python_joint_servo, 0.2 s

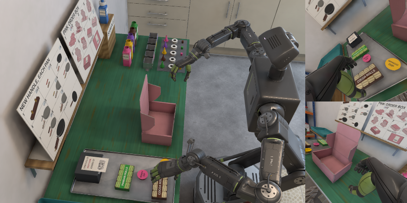R joints 63 80 -67 127 73 -36 38, 437 -211 979, 10 40 -91, 93 30 23, 48, tips 15 15 124, 21 78 125, 4 79 125, -13 79 121, -28 81 109. L joints 44 81 -52 117 55 -54 43, 464 372 909, 6 0 -100, -100 0 -6, 80, tips 15 1 124, 21 -94 125, 4 -94 125, -13 -94 121, -28 -96 107. Torso joints 400. Base. Camera 452 1118 2160, 7 -69 -72, -99 -12 2
right.servo_j([1.097, 1.404, -1.172, 2.219, 1.278, -0.632, 0.668])
right.gripper.move(0.048)
right.move_thumb(0.015, 0.015, 0.124)
right.move_index(0.021, 0.078, 0.125)
right.move_middle(0.004, 0.079, 0.125)
right.move_ring(-0.013, 0.079, 0.121)
right.move_little(-0.028, 0.081, 0.109)
left.servo_j([0.771, 1.420, -0.909, 2.037, 0.951, -0.942, 0.755])
left.gripper.move(0.080)
left.move_thumb(0.015, 0.001, 0.124)
left.move_index(0.021, -0.094, 0.125)
left.move_middle(0.004, -0.094, 0.125)
left.move_ring(-0.013, -0.094, 0.121)
left.move_little(-0.028, -0.096, 0.107)
torso.move(0.400)
base.move(0.000, 0.000, 0.000)

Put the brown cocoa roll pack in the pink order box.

right.servo_j([1.097, 1.403, -1.172, 2.218, 1.278, -0.633, 0.668])
right.move_thumb(0.015, 0.016, 0.125)
right.move_little(-0.028, 0.080, 0.109)
left.servo_j([0.739, 1.376, -0.928, 2.000, 0.884, -0.920, 0.787])
left.gripper.move(0.087)
left.move_thumb(0.015, 0.005, 0.124)
left.move_index(0.021, -0.098, 0.125)
left.move_middle(0.004, -0.098, 0.125)
left.move_ring(-0.013, -0.099, 0.121)
left.move_little(-0.028, -0.099, 0.106)
